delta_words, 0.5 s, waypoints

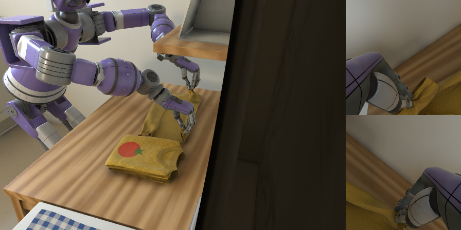R 66 542 876, 20 98 -4, 96 -20 -17, 0, tips 16 39 125, 22 52 126, 4 48 126, -12 47 121. L 100 505 1166, 17 98 -5, -95 17 26, 0, tips 16 -39 125, 22 -50 126, 7 -49 126, -12 -46 122. Base. Camera 592, 2 49 87, 100 -3 0

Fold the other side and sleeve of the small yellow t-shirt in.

R left 11 down 6 away 2 tipnear 1 tipright 3t505540478i496474487m501488493r500500500 L left 36 down 18 away 6 tipnear 1 ccw 10 tipright 3t504460478i497524488m498511493r500500500 B500500500
